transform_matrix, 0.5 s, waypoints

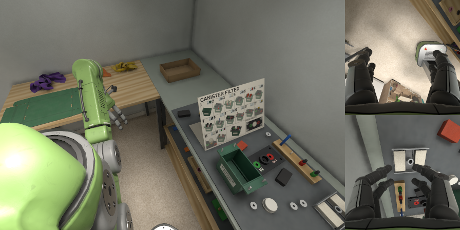R 562 -527 940, -8 6 -99, -76 64 10, 44, tips 18 -30 146, 18 30 146, -18 29 147, -18 -29 146. L 383 506 1020, 0 0 -100, 0 -100 0, 126, tips 18 74 147, 18 -74 147, -18 -74 147, -18 74 147. Base. Camera 105 36 1558, 60 31 -74, 46 -89 0
right matrix: -0.640 -0.763 -0.084 0.562 -0.768 0.638 0.060 -0.527 0.008 0.103 -0.995 0.940; gripper: 0.044; thumb: 0.018 -0.030 0.146; index: 0.018 0.030 0.146; middle: -0.018 0.029 0.147; ring: -0.018 -0.029 0.146
left matrix: 1.000 0.000 -0.002 0.383 0.000 -1.000 -0.001 0.506 -0.002 0.001 -1.000 1.020; gripper: 0.126; thumb: 0.018 0.074 0.147; index: 0.018 -0.074 0.147; middle: -0.018 -0.074 0.147; ring: -0.018 0.074 0.147
base: 0.000 0.000 0.000

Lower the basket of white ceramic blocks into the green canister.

right matrix: -0.881 -0.472 0.011 0.561 -0.472 0.881 0.016 -0.525 -0.017 0.009 -1.000 0.931; gripper: 0.032; thumb: 0.018 -0.024 0.146; index: 0.018 0.023 0.146; middle: -0.018 0.023 0.147; ring: -0.018 -0.023 0.146
left matrix: 1.000 0.000 -0.001 0.383 0.000 -1.000 -0.001 0.506 -0.001 0.001 -1.000 1.020
